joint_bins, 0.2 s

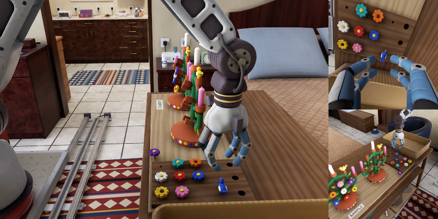R joints -9 28 110 0 40 -8, 810 81 136, 3 1 -100, 96 28 3, 32, tips 18 -24 146, 18 24 146, -18 24 146, -18 -24 147. Torso joints 386. Base. Camera 652 -433 512, 3 90 -42, 100 -4 -1

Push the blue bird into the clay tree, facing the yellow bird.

133 140 126 128 122 159 65 128 128 128 128 128 128 128 128 128 128 128 128 128 128 128 128
